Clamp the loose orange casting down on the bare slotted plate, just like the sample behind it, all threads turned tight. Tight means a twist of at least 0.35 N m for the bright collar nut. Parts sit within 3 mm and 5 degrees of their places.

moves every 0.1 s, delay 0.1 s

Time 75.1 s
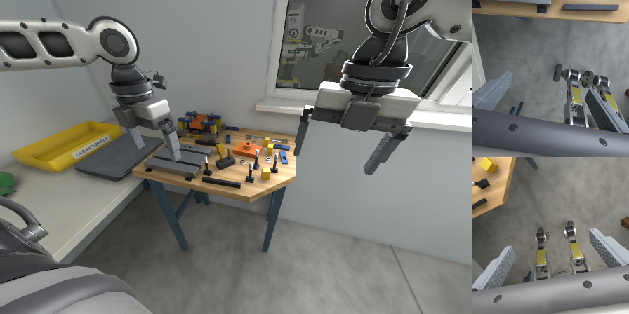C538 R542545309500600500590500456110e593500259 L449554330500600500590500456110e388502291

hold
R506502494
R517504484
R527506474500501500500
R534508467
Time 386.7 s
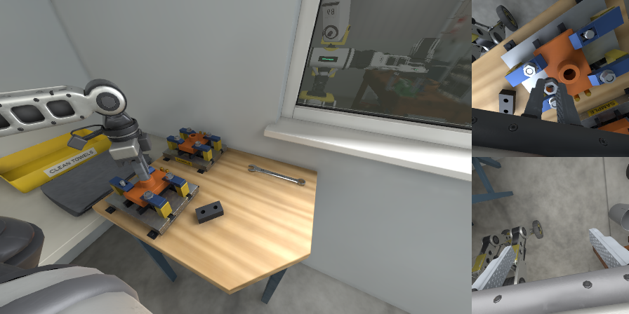C538 R616562236500600500586500450110e612534169 L427576333500600500459500591018e378519280

L450500505500483500500
L460506504500486501500
L473511503500491501500e499497492
L487509502
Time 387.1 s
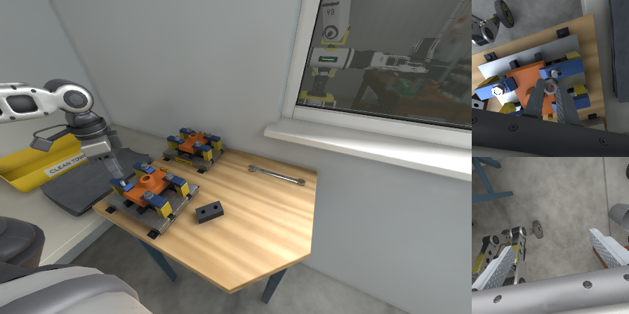C538 R616562236500600500587500450110e612534169 L410578335500600500442500581018e377513272

L496504501500499500500
hold
L501500500
hold
hold
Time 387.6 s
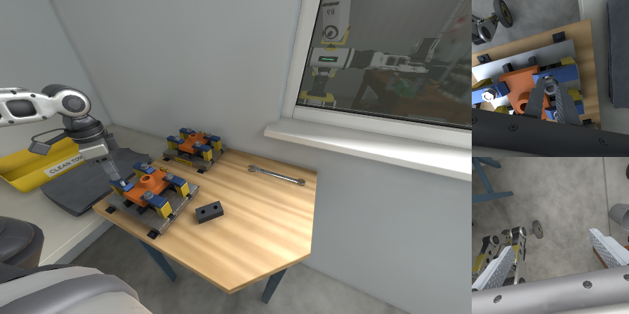C538 R616562236500600500587500450110e612534169 L409579335500600500441500581018e377513271

L501499500
L502499500
hold
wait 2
L502505500
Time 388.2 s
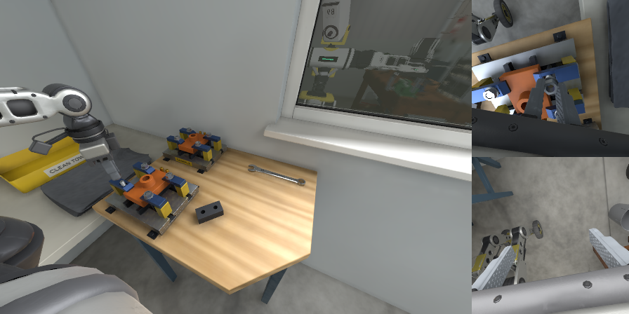C538 R616562236500600500587500450110e612534169 L409579335500600500441500581018e377513272

L503509501501499499500
L502510501
L500509500
L500508500
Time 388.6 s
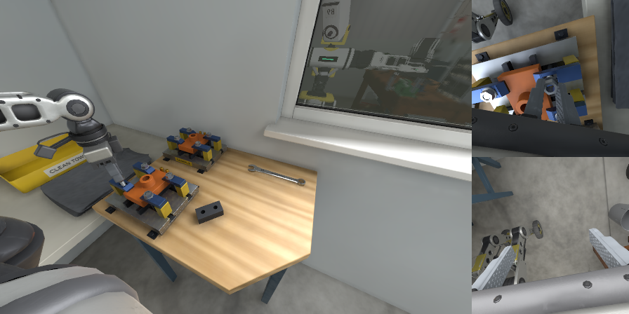C538 R616562236500600500587500450110e612534169 L410582335501600501440500580018e377514272

L500506500
L500504500
hold
hold
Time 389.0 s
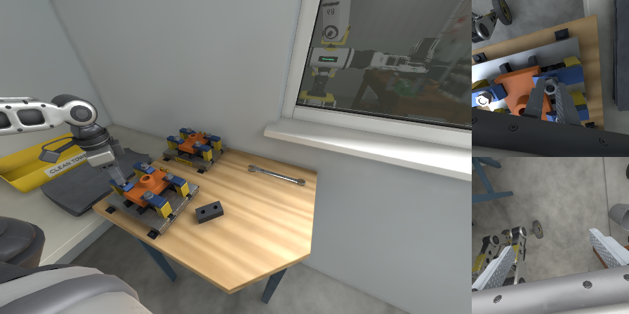C538 R616562236500600500587500450110e612534169 L410584336500600501440500580018e377514273

L500502500500523500500
L500502500500545501500
L500501500500554501500
L499501500500555500500
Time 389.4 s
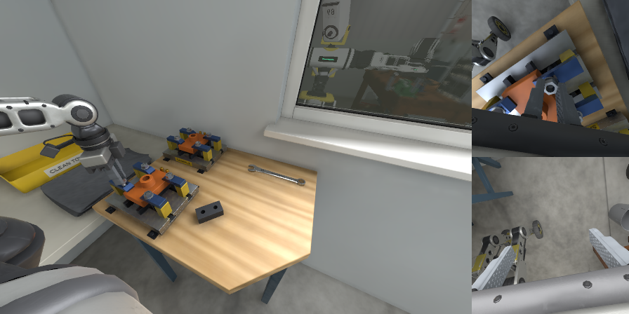C538 R616562236500600500587500450110e612534169 L410584336500600501488499599018e377514273

L499501500500556500500e499504499
L500501500500556500500
L500501500500556500500
L500501500500555500500
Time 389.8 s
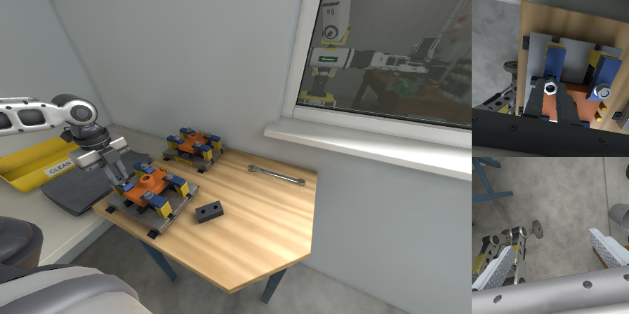C538 R616562236500600500586500450110e612534169 L410584335500600500565500576018e377515273

L500501500500555500500
L500501500500555500500
L500501500500555500500
L500501500501555500500e499504499
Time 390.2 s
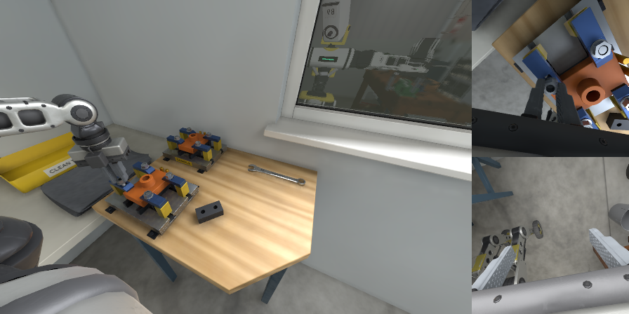C538 R616562236500600500586500450110e612534169 L410584335500600500600500505018e377515273

L500501500501555500500
L500501500500555500500
L500501500500555501500
L500501500500555500500
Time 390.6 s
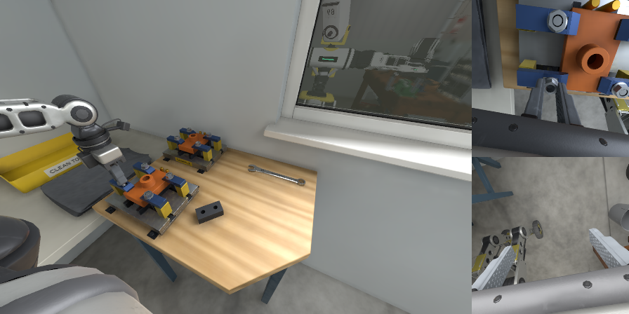C538 R616562236500600500587500450110e612534169 L410585335500600500572500431018e377516273

L500501500500555500500
L500501500500555500500
L500501500500555500500e499504499
L500501500500555500500
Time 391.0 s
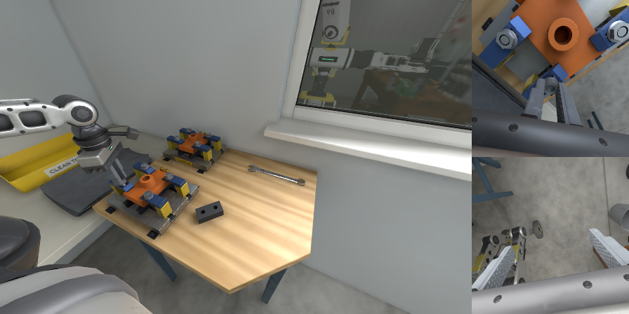C538 R616562236500600500587500450110e612534169 L410584335500600500499500400018e376517273

L500500500500555500500
L500500500500555500500
L500500500501554500500
L500500500501555500500
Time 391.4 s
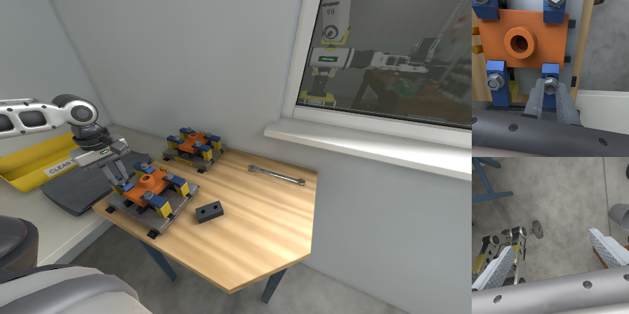C538 R616562236500600500586500450110e612534169 L410584335500600500427500432018e376517272

L500500500500555500500
L500500500500555500500e499503499
L500500500500555500500
L500500500500551500500
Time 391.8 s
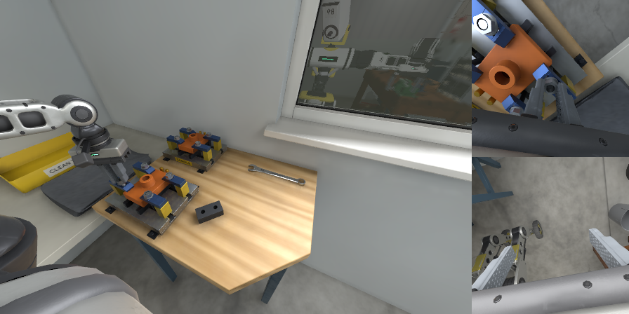C538 R616562236500600500587500450110e612534169 L410585335500600500400500507018e376518272

L500500500500532500500
hold
L500500500500502500500
hold
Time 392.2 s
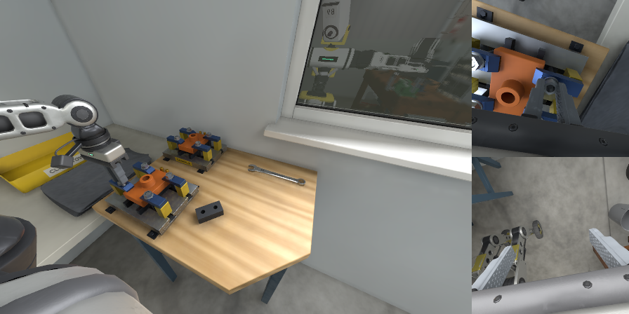C538 R616562236500600500587500450110e612534169 L410585335500600500406500535018e376518272

L500500500500499500516
L500501500500493500500
L500501500500485500500
L500501500500468500500
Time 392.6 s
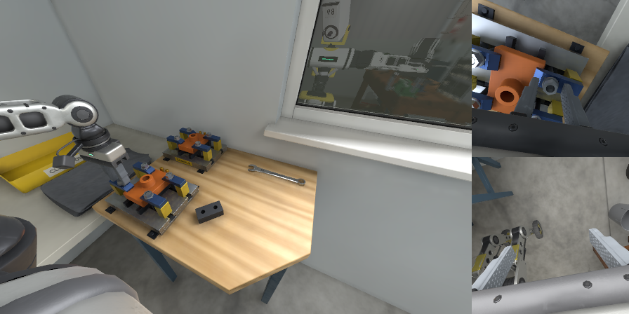C538 R616562236500600500587500450110e612534169 L410585335500600500403500524034e376518272

L500500500500453500500
L500500500500446500500e500503501
L500500500500444500500
L500500500500444500500
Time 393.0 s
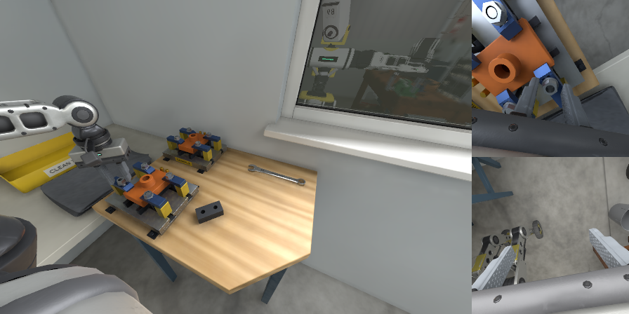C538 R616562236500600500587500450110e612534169 L410585335500600500413500451034e376518273

L500500500500444500500
L500500500500444500500
L500500500500444500500
L500500500500444500500
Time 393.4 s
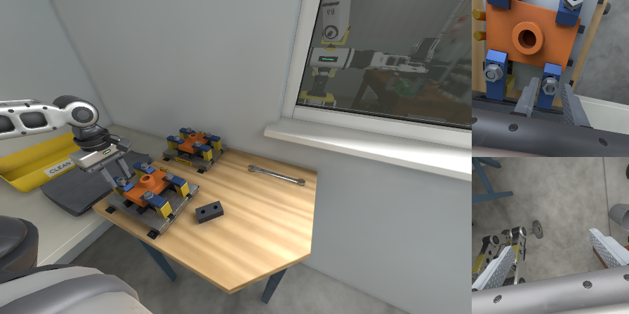C538 R616562236500600500586500450110e612534169 L410585335500600500477500403034e377517273

L500500500500444499500
L500500500500444499500e500501500
L500500500500444500500
L500500500500444500500
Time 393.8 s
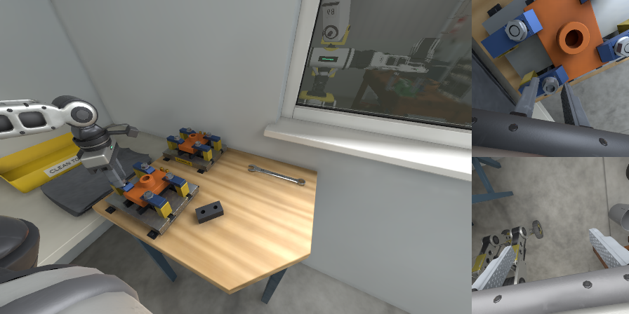C538 R616562236500600500587500450110e612534169 L410585335500600500557500418034e377517273

L500500500500444500500
L500500500500444500500
L500500500500444500500
L500500500500444499500e500502500
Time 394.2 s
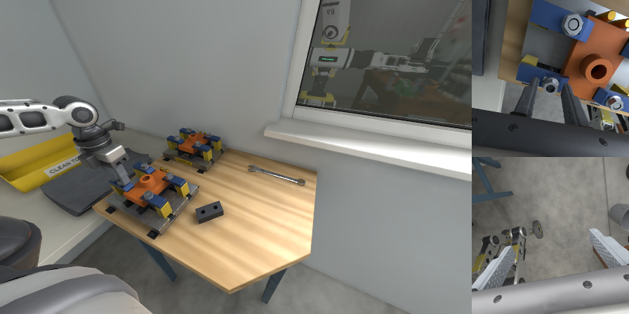C538 R616562236500600500587500450110e612534169 L410585335500600501599500486034e377515273

L500500500500444499500
L500500500500444500500
L500500500500444500500
L500500500500444500500
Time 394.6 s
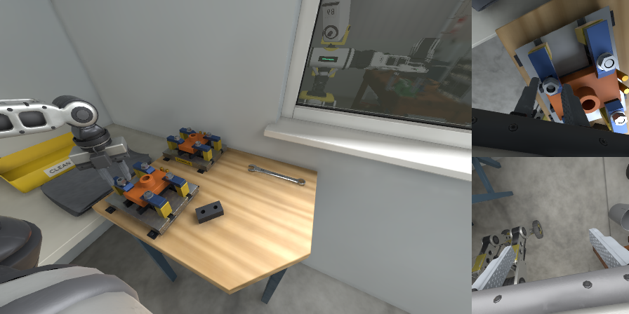C538 R616562236500600500586500450110e612534169 L410585335500600501577500564034e377515273

L500500500500444499500
L500500500500444499500
L500500500500447500500e500502501
L500501500500462500500
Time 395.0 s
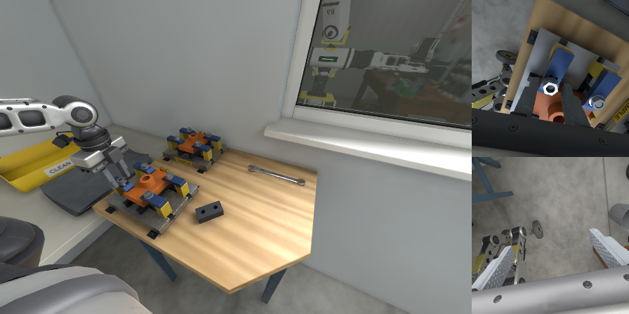C538 R616562236500600500587500450110e612534169 L410585335500600500506500600034e377515273

L500501501500478500466
L500501500500489500500
L500500500500499500500
L500500500500521500500
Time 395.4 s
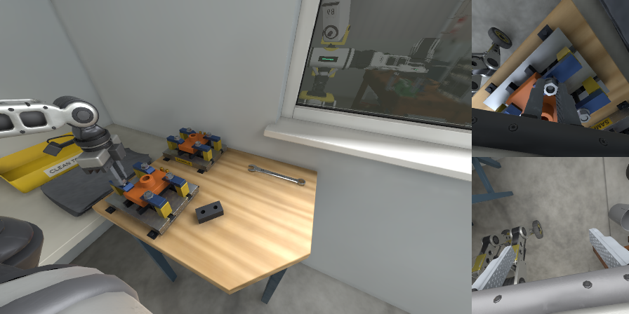C538 R616562236500600500587500450110e612534169 L410585336500600501486499599018e377515273

L500500500500542500500
L500500500500553500500
L500500500500554500500
L500500500500554500500
